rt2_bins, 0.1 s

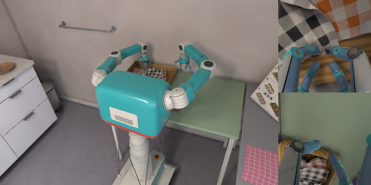R 574 -137 157, 13 3 -99, -89 44 -10, 22, tips 0 -18 123, 96 0 109, 0 18 123, -96 0 109. L 645 251 55, 8 0 -100, -57 82 -5, 30, tips 0 21 123, 21 0 123, 0 -22 123, -22 0 123. Base. Camera -823 -566 1095, 66 41 -62, 47 -88 -9

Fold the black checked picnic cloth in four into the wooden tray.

0 128 128 128 128 128 128 210 128 128 128 128 128 128 128 128 128 128 128 128 127 128 129 129 128 118 198 128 128 128 128 128 128 128 128 128 128 128 128 128 128 128
